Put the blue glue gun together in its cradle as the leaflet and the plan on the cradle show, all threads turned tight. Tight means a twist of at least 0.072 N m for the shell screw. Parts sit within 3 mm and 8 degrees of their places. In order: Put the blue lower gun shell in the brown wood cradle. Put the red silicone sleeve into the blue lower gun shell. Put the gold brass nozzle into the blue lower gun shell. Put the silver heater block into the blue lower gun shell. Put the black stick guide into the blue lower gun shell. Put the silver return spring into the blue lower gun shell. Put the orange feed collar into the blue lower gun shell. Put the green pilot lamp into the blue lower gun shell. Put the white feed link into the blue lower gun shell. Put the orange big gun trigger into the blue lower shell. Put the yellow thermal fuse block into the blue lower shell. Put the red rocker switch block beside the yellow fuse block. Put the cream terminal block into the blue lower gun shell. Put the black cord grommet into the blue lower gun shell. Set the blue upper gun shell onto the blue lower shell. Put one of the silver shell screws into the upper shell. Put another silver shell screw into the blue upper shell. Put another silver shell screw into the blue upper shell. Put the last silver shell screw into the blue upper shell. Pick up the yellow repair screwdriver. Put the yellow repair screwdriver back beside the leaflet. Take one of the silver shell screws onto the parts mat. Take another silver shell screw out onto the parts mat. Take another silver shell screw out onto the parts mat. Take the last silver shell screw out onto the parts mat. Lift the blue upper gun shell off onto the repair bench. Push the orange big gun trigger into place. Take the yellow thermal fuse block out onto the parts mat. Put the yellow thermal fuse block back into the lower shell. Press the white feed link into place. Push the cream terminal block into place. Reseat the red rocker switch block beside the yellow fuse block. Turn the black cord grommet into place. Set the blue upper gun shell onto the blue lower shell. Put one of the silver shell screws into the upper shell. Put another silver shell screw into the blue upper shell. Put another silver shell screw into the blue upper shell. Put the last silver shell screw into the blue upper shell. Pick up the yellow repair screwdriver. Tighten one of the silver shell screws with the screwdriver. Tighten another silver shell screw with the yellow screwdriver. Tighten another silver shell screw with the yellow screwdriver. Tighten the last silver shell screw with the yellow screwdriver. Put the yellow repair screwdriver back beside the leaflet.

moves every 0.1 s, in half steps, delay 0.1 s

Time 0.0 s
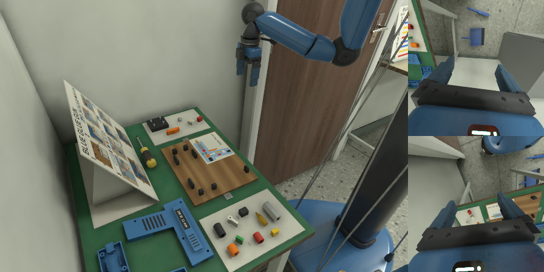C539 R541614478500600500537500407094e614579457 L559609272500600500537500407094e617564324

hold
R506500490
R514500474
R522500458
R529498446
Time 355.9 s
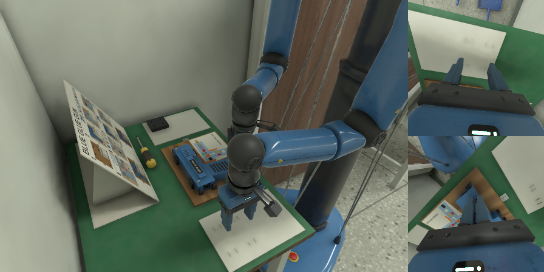C539 R529647399500600500496500400008e563595471 L521646345500600500412500452056e595595374

R500506500
R500504500
R500502500
hold
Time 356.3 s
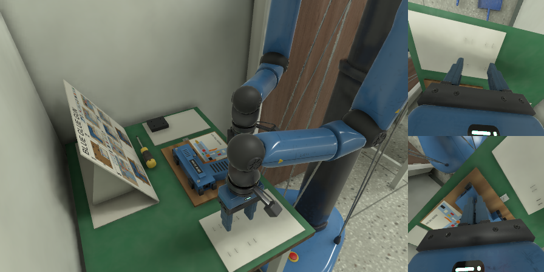C539 R529648399500600500496500400008e563595471 L521646345500600500412500452056e595595374

hold
R500504500
R500510500
R500512500
R500510500500500500510
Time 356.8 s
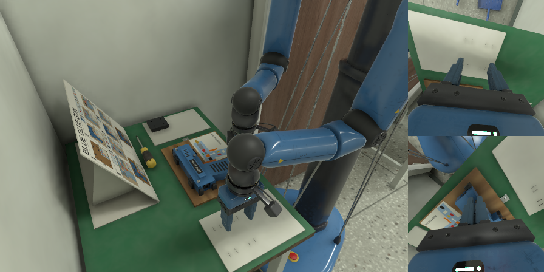C539 R529649399500600500496500400008e563595471 L521646345500600500412500452056e595595374

R500504500500500500508
hold
hold
R502500500
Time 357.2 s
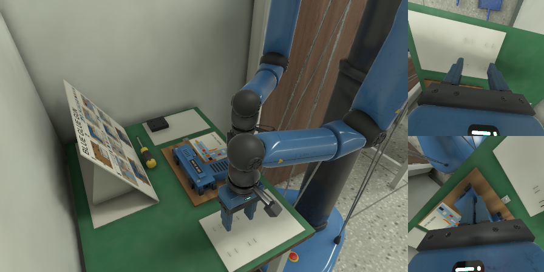C539 R529651399500600500496500400014e563595471 L521646345500600500412500452056e595595374

hold
hold
hold
R488478506500504500508
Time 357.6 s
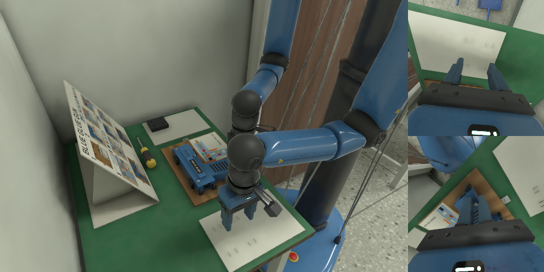C539 R529651399500600500496500400016e563595471 L521646345500600500412500452056e595595374

R472460512500508500500
R442472525500520500500
R414490537500530500500
R402498543500534500500
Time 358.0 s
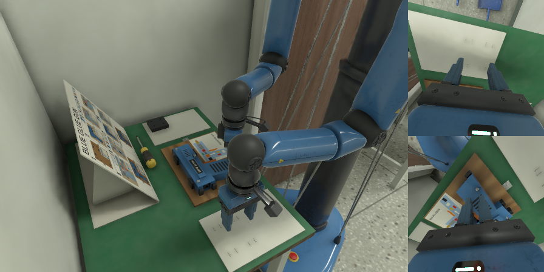C539 R519645403500600500485500401024e562595471 L522646345500600500412500452056e595595374

R400500543502534500500
R398500543502534502500
R398500543500536502500
R400498543500536502500
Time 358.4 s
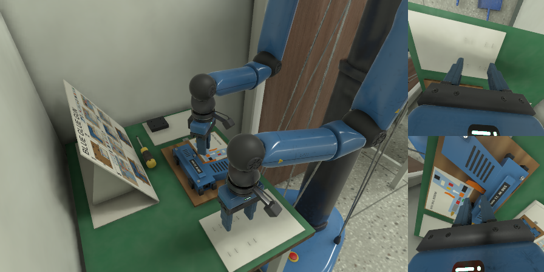C539 R497645412500600500460500408024e556594468 L521646345500600500412500452056e595595374

R400498543500534502500
R398500543500534500500
R398500541502536500500
R400498541502536502500
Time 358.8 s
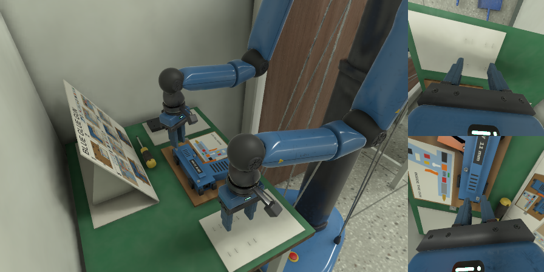C539 R475645422501600499437500423024e544591464 L522646345500600500412500452056e595595374

R400498543500534502500
R400500543500534502500
R404502541500532502500
R420516535500528502500
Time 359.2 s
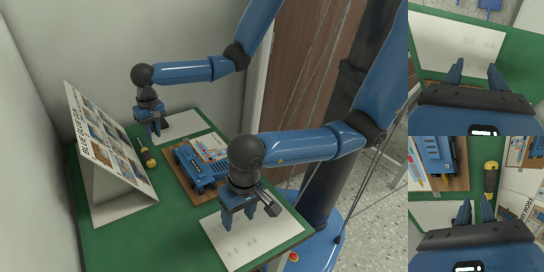C539 R452645431500600500418500442024e528585462 L521646345500600500412500452056e595595374

R440534525500522500500
R468544512
R490540504500502502500
R500524500
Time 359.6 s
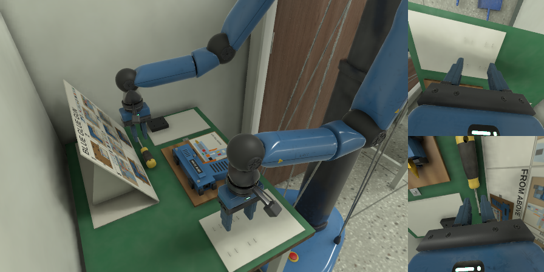C539 R441653436501600500412501453024e515578461 L521646345500600500412500452056e595595374

hold
R502500498
hold
hold
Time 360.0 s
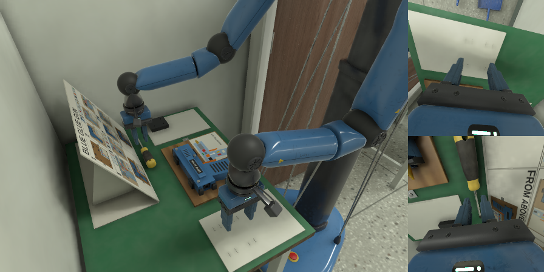C539 R441655435500600500412500453024e515577461 L522646345500600500412500452056e595595374

hold
hold
R500516500
R500532498500502500500
R500536498
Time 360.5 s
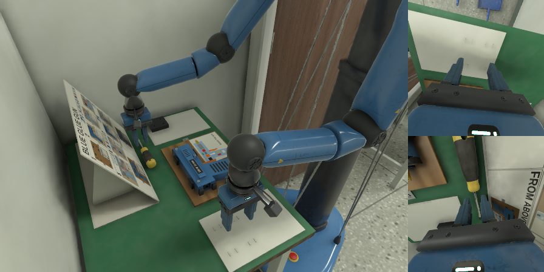C539 R441658435500600500412500453024e514577461 L522646345500600500412500452056e595595374

R500530500
R502518500
R500504500
hold
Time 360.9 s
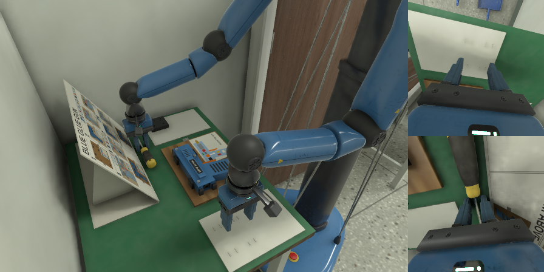C539 R441663435500600500411500454024e512575460 L521646345500600500412500452056e595595374

R500498500500500500476
hold
hold
hold
